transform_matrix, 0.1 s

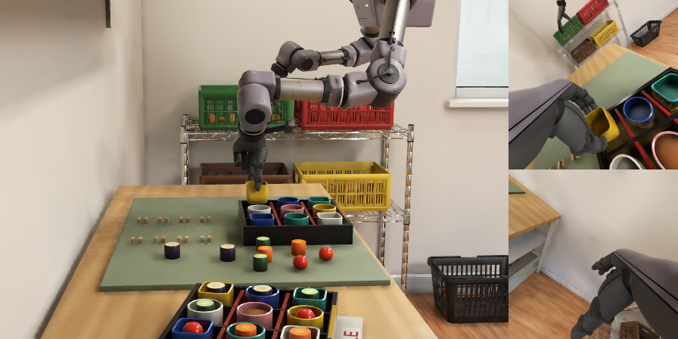R 340 -380 190, 0 0 -100, 100 0 0, 96, tips 15 -12 123, 26 105 124, 5 106 125, -16 106 122, -40 102 103. L 414 399 111, 0 0 -100, -1 100 0, 48, tips 15 -15 124, 23 -77 125, 5 -77 125, -12 -43 56, -28 -40 51. Base. Camera 535 2061 478, -7 -98 -20, -100 7 0
right matrix: 0.000 1.000 0.000 0.340 1.000 0.000 -0.001 -0.380 -0.001 0.000 -1.000 0.190; gripper: 0.096; thumb: 0.015 -0.012 0.123; index: 0.026 0.105 0.124; middle: 0.005 0.106 0.125; ring: -0.016 0.106 0.122; little: -0.040 0.102 0.103
left matrix: -1.000 -0.011 -0.003 0.414 -0.011 1.000 -0.004 0.399 0.003 -0.004 -1.000 0.111; gripper: 0.048; thumb: 0.015 -0.015 0.124; index: 0.023 -0.077 0.125; middle: 0.005 -0.077 0.125; ring: -0.012 -0.043 0.056; little: -0.028 -0.040 0.051
base: 0.000 0.000 0.000

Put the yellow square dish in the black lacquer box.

right matrix: 0.000 1.000 0.000 0.340 1.000 0.000 0.000 -0.380 0.000 0.000 -1.000 0.190
left matrix: -1.000 -0.010 -0.002 0.414 -0.010 1.000 0.004 0.399 0.002 0.004 -1.000 0.111; gripper: 0.033; thumb: 0.016 -0.027 0.123; index: 0.022 -0.071 0.125; middle: 0.005 -0.071 0.124; little: -0.027 -0.040 0.052
